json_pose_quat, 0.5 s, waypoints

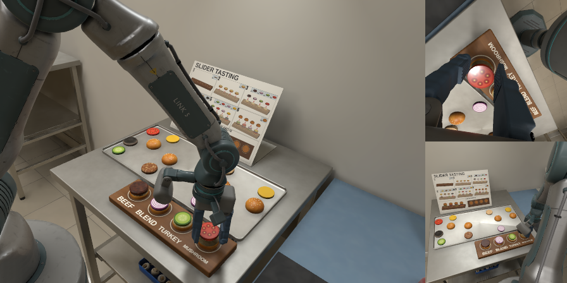R 180 -394 70, -2 11 -99, -10 99 11, 48. Base. Camera -321 -434 648, 85 4 -52, 8 -99 6
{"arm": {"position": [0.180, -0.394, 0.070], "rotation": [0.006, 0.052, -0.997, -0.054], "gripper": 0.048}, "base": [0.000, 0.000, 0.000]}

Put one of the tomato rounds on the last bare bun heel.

{"arm": {"position": [0.181, -0.397, 0.054], "rotation": [0.005, 0.052, -0.997, -0.054], "gripper": 0.042}}
